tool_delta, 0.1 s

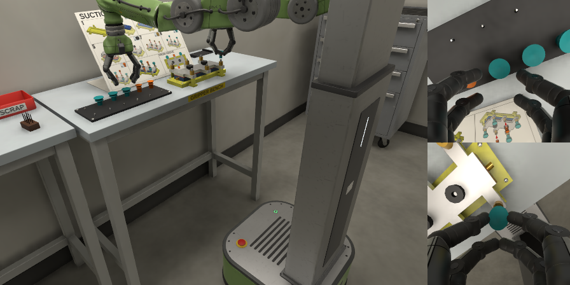R 25 296 1201, 0 100 0, 99 0 17, 18, tips 18 -17 146, 18 17 146, -18 6 142, -18 -6 142. L -320 335 1011, 0 100 0, -92 0 -39, 42, tips 18 29 147, 18 -29 146, -18 -29 147, -18 29 147. Base. Camera 1258, -1 51 86, 100 2 0

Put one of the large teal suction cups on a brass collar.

R501500502500500500485t500512495i499485494m500496498r500504498 L500500500500500500499t500500500i500500500m500500500r500500500 B500500500
